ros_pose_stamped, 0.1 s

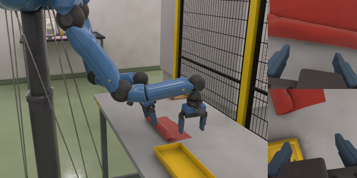R 585 -284 94, -2 9 -100, 98 18 0, 94. L 432 -85 63, 24 5 -97, 21 -98 0, 94. Base. Camera 208 -1441 687, 10 94 -32, 99 -10 -1
right_pose: {position: {x: 0.5852, y: -0.2842, z: 0.0937}, orientation: {x: -0.638, y: -0.769, z: -0.032, w: 0.036}}
right_gripper: {position: 0.0936}
left_pose: {position: {x: 0.4320, y: -0.0852, z: 0.0631}, orientation: {x: -0.987, y: -0.107, z: -0.123, w: 0.014}}
left_gripper: {position: 0.0937}
base: {forward: 0.0000, left: 0.0000, turn_left: 0.000}

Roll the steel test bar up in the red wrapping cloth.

right_pose: {position: {x: 0.5848, y: -0.2842, z: 0.0939}, orientation: {x: -0.638, y: -0.769, z: -0.032, w: 0.036}}
left_pose: {position: {x: 0.4358, y: -0.0848, z: 0.0358}, orientation: {x: -0.987, y: -0.107, z: -0.123, w: 0.014}}
base: {forward: 0.0001, left: -0.0001, turn_left: 0.000}
